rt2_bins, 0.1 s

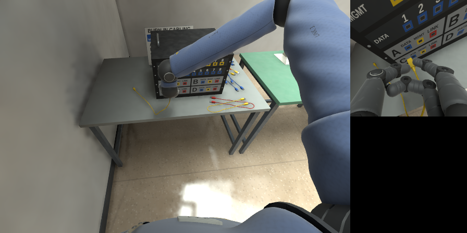R 865 -63 960, 77 -4 -64, -37 -84 -39, 0, tips 0 -7 169, 15 19 177, -15 -25 119. Base. Head -7 49. Camera 135 -14 1564, 64 -8 -76, -13 -99 0

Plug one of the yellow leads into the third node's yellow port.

0 128 121 120 128 128 128 255 128 128 128 128 128 128 128 128 128 128 128 128 128 128
